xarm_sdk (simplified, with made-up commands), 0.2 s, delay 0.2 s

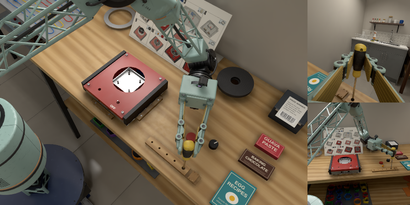R -200 -729 164, -94 33 -5, 33 95 0, 32. Base. Camera -534 -585 947, 54 -6 -84, -12 -99 0
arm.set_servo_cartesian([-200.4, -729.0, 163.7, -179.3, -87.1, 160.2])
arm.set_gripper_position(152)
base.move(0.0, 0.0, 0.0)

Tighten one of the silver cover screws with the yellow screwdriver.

arm.set_servo_cartesian([-199.1, -729.2, 163.4, -181.0, -77.1, 162.4])
arm.set_gripper_position(97)
base.move(-0.1, 0.0, 0.0)
